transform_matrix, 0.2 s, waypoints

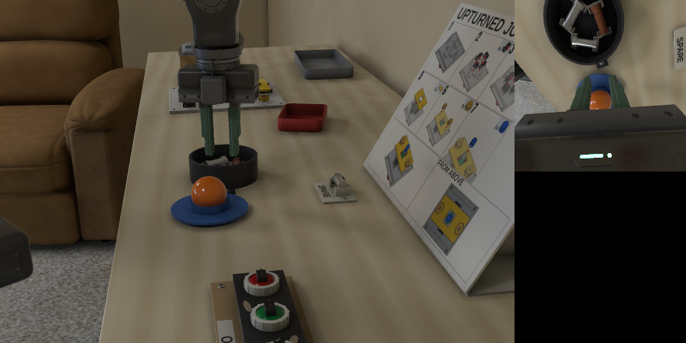R 369 -413 78, 0 -1 -100, 62 -78 0, 26. Camera -221 -1161 394, 62 70 -35, 74 -67 -3
matrix: 0.781 0.624 -0.001 0.369 0.624 -0.781 -0.006 -0.413 -0.005 0.004 -1.000 0.078; gripper: 0.026

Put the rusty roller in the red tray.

matrix: 0.681 0.733 -0.001 0.411 0.733 -0.681 -0.005 -0.385 -0.005 0.003 -1.000 0.074; gripper: 0.021
